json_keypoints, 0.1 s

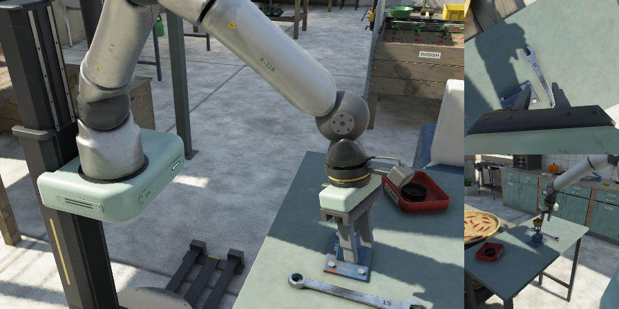R 622 -142 110, 24 -10 -97, -38 -92 0, 42. Camera 625 -705 576, -32 82 -48, 93 36 -2
{"arm": {"points": [592.8, -130.0, 225.7, 633.7, -113.1, 109.9, 609.9, -170.4, 109.8]}}

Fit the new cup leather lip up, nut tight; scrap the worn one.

{"arm": {"points": [588.5, -138.2, 207.3, 630.3, -116.6, 92.6, 615.7, -176.9, 92.8]}}
